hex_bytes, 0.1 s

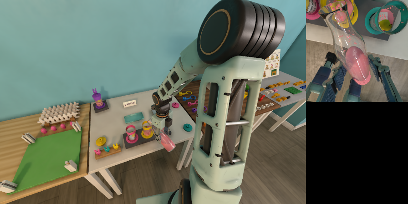R 56 613 393, 6 100 -5, 68 0 74, 58. Base. Camera 740, 0 66 75, 100 0 0

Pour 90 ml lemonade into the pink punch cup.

800800800800800800ACD800800800
